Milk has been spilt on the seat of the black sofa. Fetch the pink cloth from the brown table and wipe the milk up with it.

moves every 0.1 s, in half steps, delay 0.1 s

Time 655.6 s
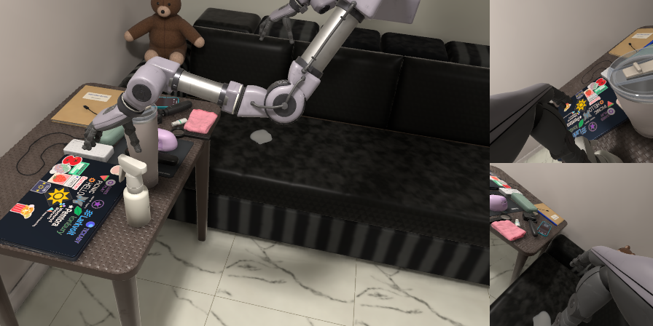C538 R541680681500600500402500522096t515488623i526605624m505606625r484606622l460602603e641603688 L429680493500600500598500478096t515512623i526395624m505394625r484394622l460398603e532640489

hold
R488500496500494500500t500503501i500498501m500499500r500499500l500499500 L500490500
R471502486500486500500t500508502i500496501m500498500r500497500l500498501 L500476500
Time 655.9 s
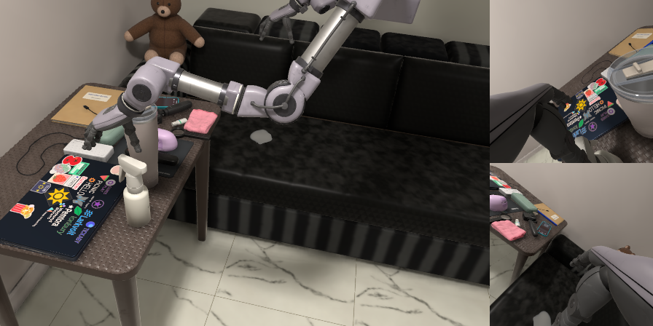C538 R541680681500600500402500521096t515488623i526605624m505606625r484606622l460602603e641603688 L429680493500600500598500478096t515512623i526395624m505394625r484394622l460398603e532640489

R451504473500478500500t500502501i500498501m500497500 L501458498
R436506463500468500500t500509502i500495501m500495500r500496500l501498501 L502444496
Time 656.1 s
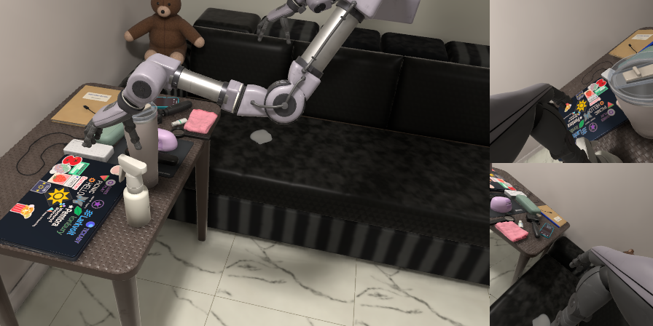C538 R538680679500600500401500516096t515493625i526602625m505605625r484604622l461601604e641609684 L429677493500600500598500478096t515512623i526395624m505394625r484394622l460398603e532640489

R426506460500464500500t500499500i500499500m500499500r500499500l500501500 L508438497
R423504461500462500500t500501500m500499500r500498500l500499501 L518440496
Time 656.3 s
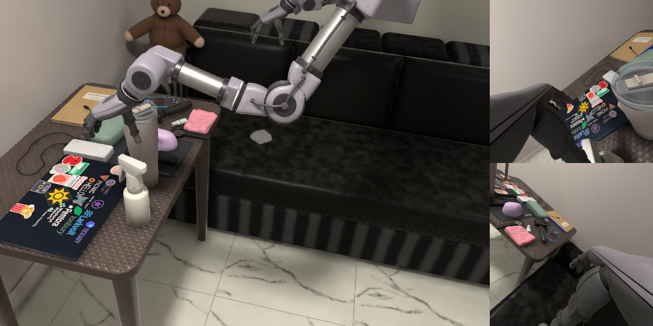C538 R531681675500600500400500504090t515496625i525600626m505602625r484602622l461599604e638622676 L429671493500600500598500478096t515512623i526395624m505394625r484394622l460398603e532639488

R423506461500462500500t500508501i500497501m500498500r500497500l501497501 L535452493
R426506460502462501500t500499500i500499500m500498500r500499500l500501500 L547468490
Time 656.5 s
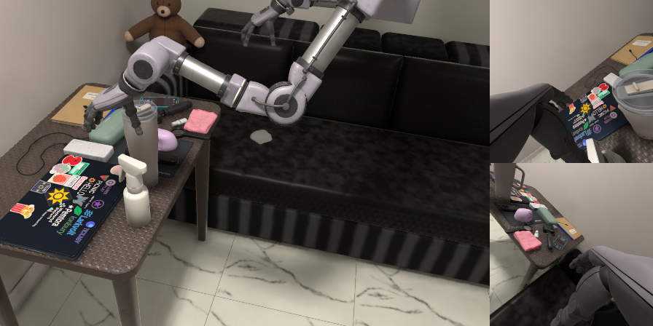C538 R523682671500600499400500491091t515495625i525601626m505602625r484601622l461600604e630634668 L431665492500600500598500478096t515512623i526395624m505394625r484394622l460398603e532639485

R426506460502462501500t500500499i500497500m500496500r500497500l500501500 L557480489
R424504459500462500500t500504500i500498500m500498500r500496500l500499500 L561486486
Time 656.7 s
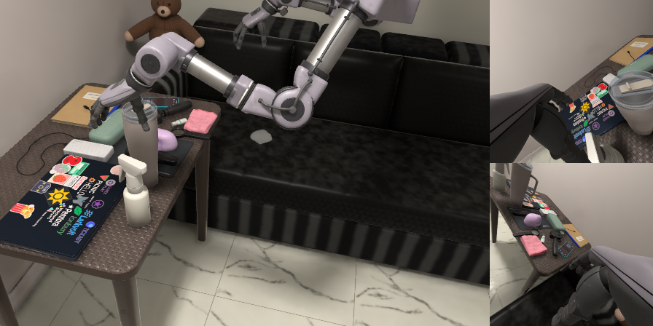C538 R515682667500600500403500477087t515497625i525598626m505600625r484600622l461597606e620641662 L437662491499600500598500478096t515512623i526395624m505394625r484394622l460398603e536639481

R425504462500462500500t500517501i500493501m500496500r500496500l501496502 L556492486
R425506462502462501500t500498499i500499499l500499501 L546496489
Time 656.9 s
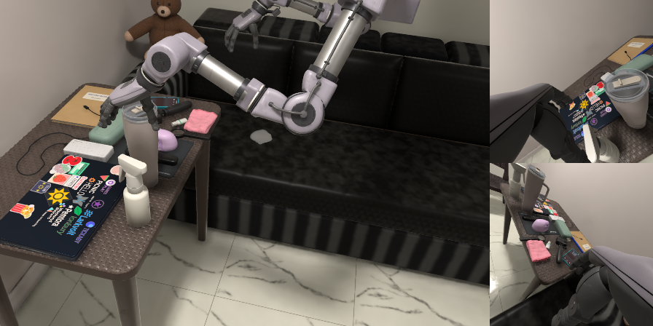C538 R507683663500600500407500464082t515500625i525597626m505598625r485597622l461596606e609647656 L443660490500600500598500478096t515512623i526395624m505394625r484394622l460398603e541639475

R425506462502464501500t500496499i500499499m500495500r500497500l500498501 L528498494
R423506461500464500500t500495498i500499499m500496500r500497500l501497501 L513498497
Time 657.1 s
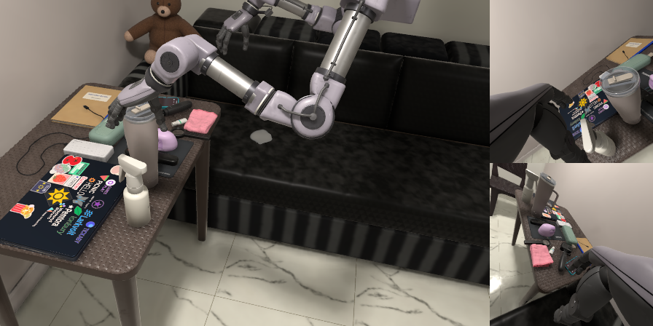C538 R499684659500600500412500452077t515503625i525594626m505596625r485596622l462596607e598649651 L448660489500600500598500478096t515512623i526395624m505394625r484394622l460398603e546638470

R425504462500464500500t500501500i500499500m500499500r500496500l501496502
R425504462500462500500t500513501i500493501m500497500r500495500l501496501
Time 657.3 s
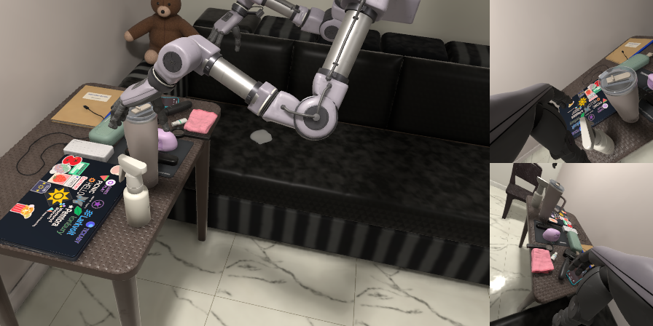C538 R492684655500600500419500441077t515501624i525593625m505593625r485593622l463591608e587650646 L448660489500600500598500478096t515512623i526395624m505394625r484394622l460398603e548638468

R425506462500462500500t500501500i500498500m500498500r500499500
R423506461500464500500t500499500i500501500m500499500r500497500
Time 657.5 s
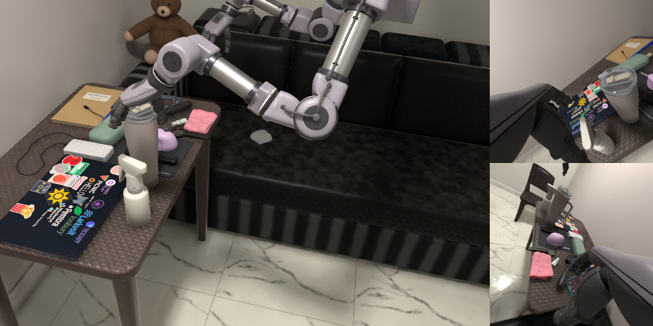C538 R484685651500600500428500430069t515507625i524590626m505592625r485590622l463589609e576649642 L448660489500600500598500478096t515512623i526395624m505394625r484394622l460398603e547638468

R426506460502464501500t500506500i500497500m500497500r500497500l500498501 L500500500
R426504460502462501500t500499499i500499500m500498500r500499500
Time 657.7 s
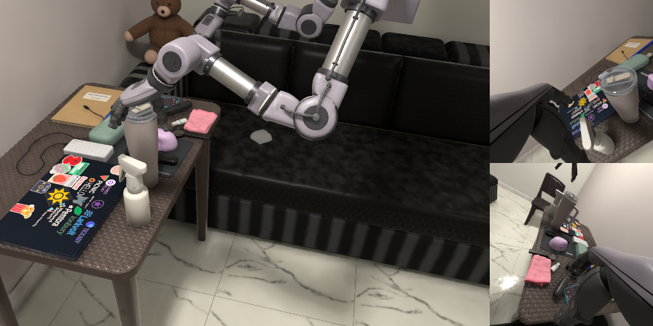C538 R476685647500600500438500422072t515504625i525591626m505592625r485590622l463589609e565646639 L448660489500600500598500478096t515512623i526395624m505394625r484394622l460398603e547638468

R432504466500466500500t500500499i500497499m500495500r500497500l501497500
R445502472500474500500t500500499i500497499m500496500
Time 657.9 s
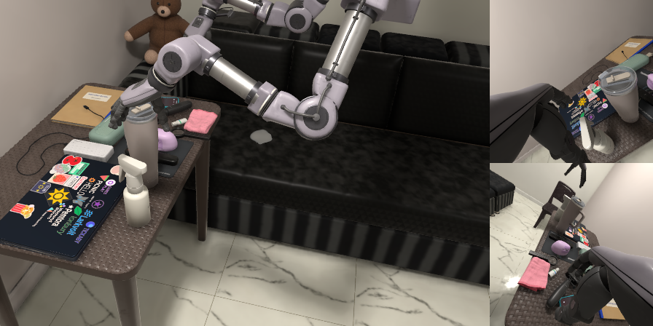C538 R468686643500600500449500414067t515507625i524589626m505590625r485589622l464587610e555641636 L448660488500600500598500478096t515512623i526395624m505394625r484394622l460398603e548638468

R465502480500484500500t500504500i500499500m500499500
R487502491t501513500i500495501m500497500
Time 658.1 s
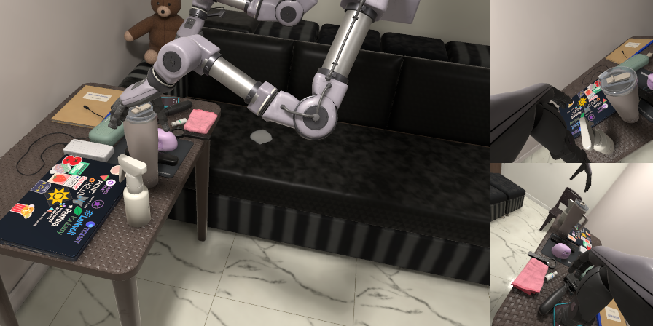C538 R463686640500600500457500410064t515507624i524587625m505587625r486586622l464585609e546635635 L448660489500600500598500478096t515512623i526395624m505394625r484394622l460398603e548638468

R498502499500498500500t500500501i500499500m500499500
Rt500497500
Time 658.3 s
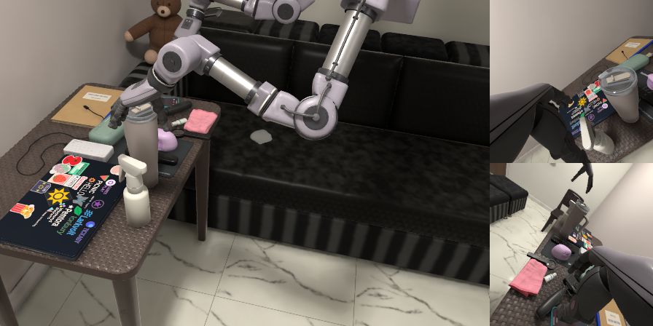C538 R462686639500600500458500409056t516514625i524585626m505586625r486586622l464586609e543633634 L448660489500600500598500478096t515512623i526395624m505394625r484394622l460398603e548638468

hold
hold
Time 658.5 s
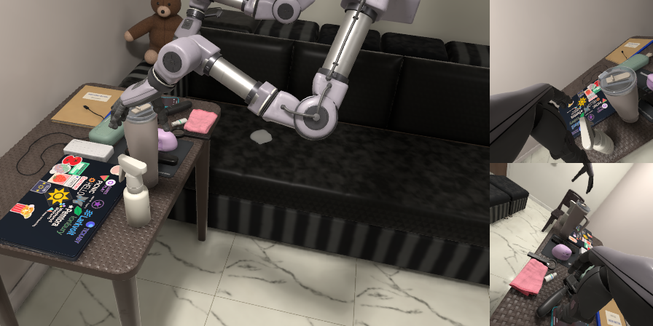C538 R462686639500600500459500409061t515510625i524585625m505585625r486586622l464586609e543633634 L448660489500600500598500478096t515512623i526395624m505394625r484394622l460398603e548637468

Rt500499500 B495498506
B483492519
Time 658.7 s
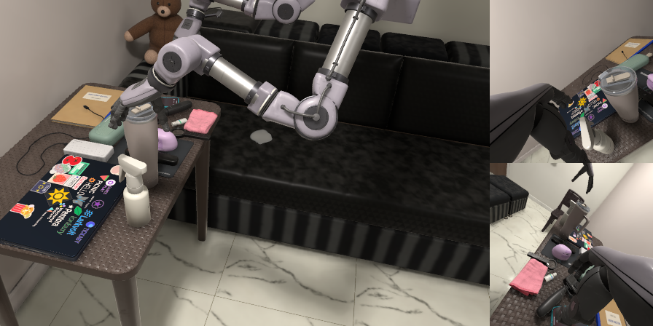C538 R462686639500600500459500409062t515509625i524586625m505586625r486586622l464586609e543633634 L448660488500600500598500478096t515512623i526395624m505394625r484394622l460398603e548637468

B469485536
B458480549
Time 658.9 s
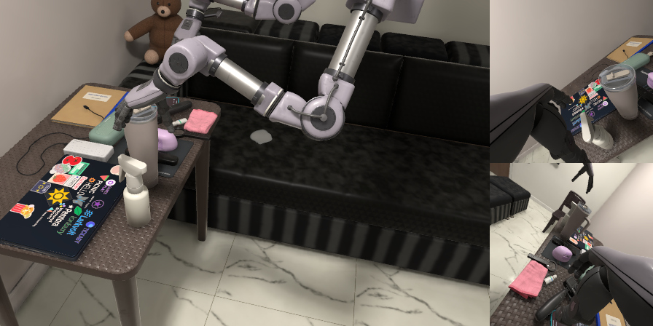C538 R463686636500600500461500408062t515508625i524586625m505586625r486586622l464586609e545633634 L454659485500600500598500481096t515512623i526395624m505394625r484394622l460398603e552637467

B455478552
B461481545
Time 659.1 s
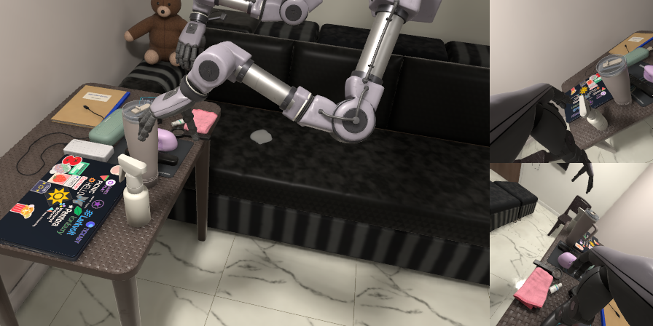C538 R469686628501600500468500405062t515508625i524586625m505586625r486586622l464586609e549633632 L471660477500600500599500489096t515512623i526395624m505394625r484394622l460398603e567637467

B475488529
hold
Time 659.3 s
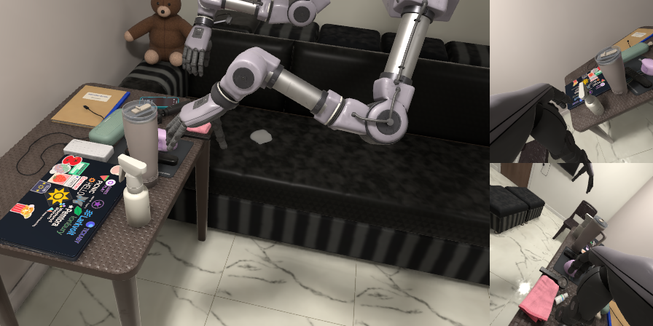C538 R474687622501600500474500403062t515508625i524586625m505586625r486586622l464586609e554633631 L486660471500600500600500495096t515512623i526395624m505394625r484394622l460398603e584637467

hold
hold
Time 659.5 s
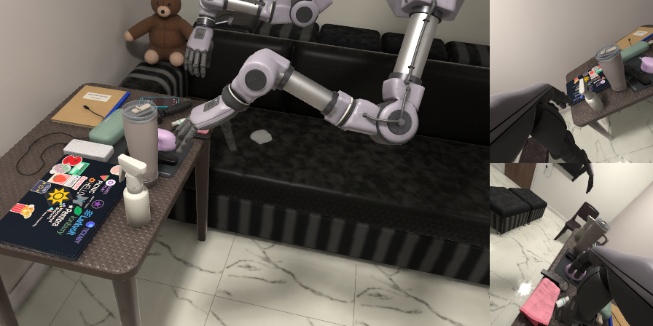C538 R475687621500600500475500403062t515508625i524586625m505586625r486586622l464586609e556633631 L488660470500600500600500496096t515512623i526395624m505394625r484394622l460398603e590637467

hold
hold
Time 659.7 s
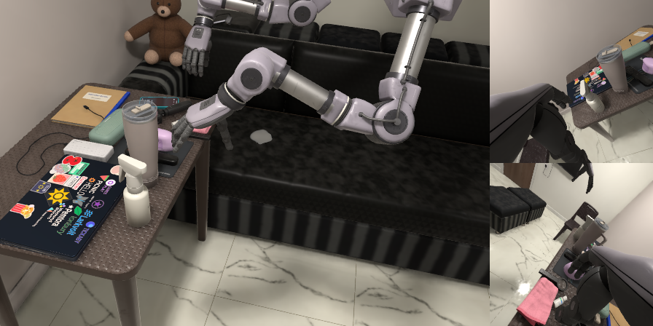C538 R474686621500600500475500403062t515508625i524586625m505586625r486586622l464586609e555633631 L486660470500600500600500496096t515512623i526395624m505394625r484394622l460398603e588637467

hold
hold
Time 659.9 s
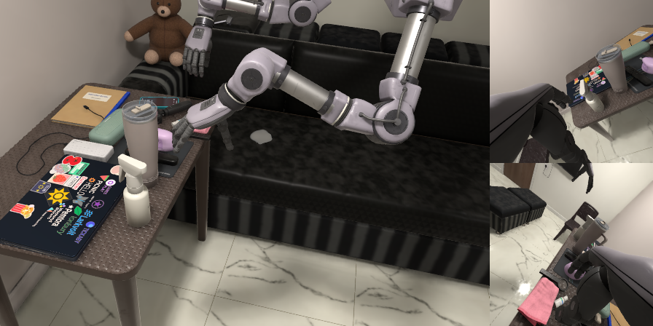C538 R474686621500600500475500403062t515508625i524586625m505586625r486586622l464586609e555633631 L487660470500600500600500496096t515512623i526395624m505394625r484394622l460398603e588637467

R500502500 L500502500
R500512500e500512500 L500512500e500512500
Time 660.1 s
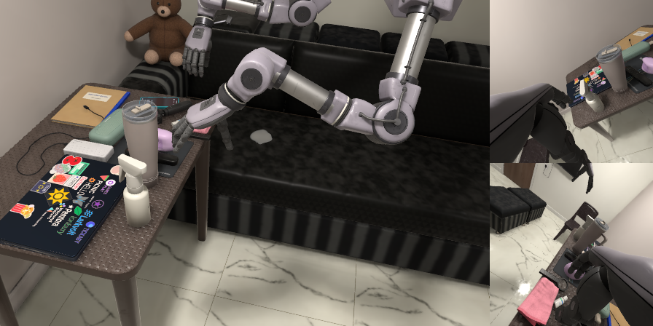C538 R474686621500600500475500403062t515508625i524586625m505586625r486586622l464586609e555633631 L487660470500600500600500496096t515512623i526395624m505394625r484394622l460398603e588637467

R500526500e500526500 L500526500e500526500
R500542500e500540500 L500542500e500540500
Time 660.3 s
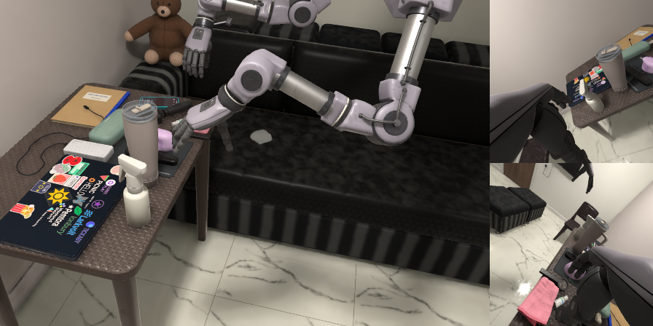C538 R474687621500600500475500403062t515508625i524586625m505586625r486586622l464586609e555634631 L487661470500600500600500496096t515512623i526395624m505394625r484394622l460398603e588638467

R500552500e500544500 L500552500e502546504
R500554500e500544500 L500554500e502548504
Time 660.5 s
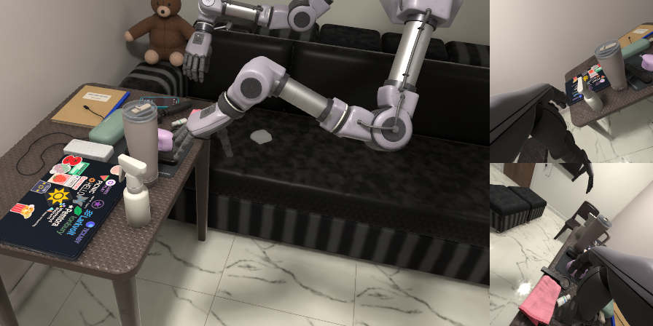C538 R474693621500600500475500403062t515508625i524586625m505586625r486586622l464586609e555638631 L487666470500600500600500496096t515512623i526395624m505394625r484394622l460398603e588642467

R500548500e500544500 L500548500e502546501
R500542500e500544500 L500542500e500544500
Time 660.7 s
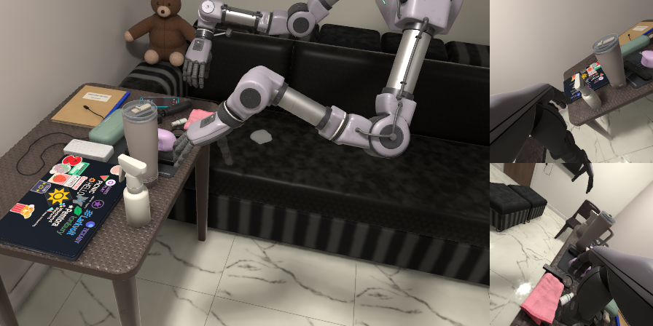C538 R474698621500600500475500403062t515508625i524586625m505586625r486586622l464586609e555642631 L487672470500600500600500496096t515512623i526395624m505394625r484394622l460398603e589647468

R500544500e500544500 L500544500e500544500
R500542500e500544500 L500542500e500542500
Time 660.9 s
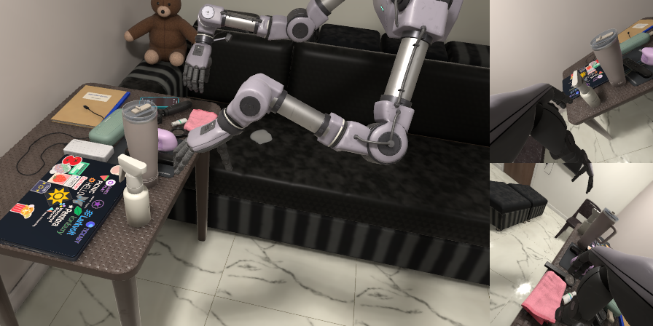C538 R474703621500600500475500403062t515508625i524586625m505586625r486586622l464586609e555647631 L487676470500600500600500496096t515512623i526395624m505394625r484394622l460398603e589652468

R500544500e500544500 L500544500e500544500
R500542500e500544500 L500542500e500544500
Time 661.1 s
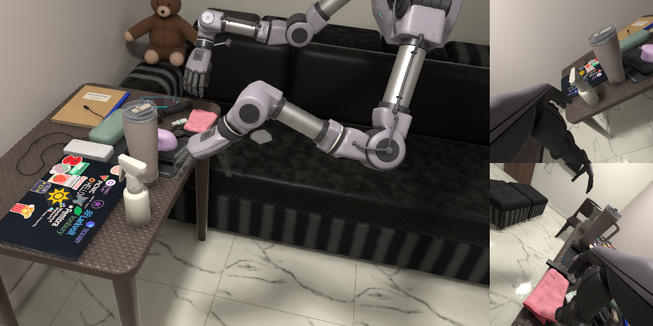C538 R474707621500600500475500403062t515508625i524586625m505586625r486586622l464586609e555651631 L487681470500600500600500496096t515512623i526395624m505394625r484394622l460398603e589656468

R500542500e500544500 L500542500e500544500
R500536500e500546500 L500536500e498542496
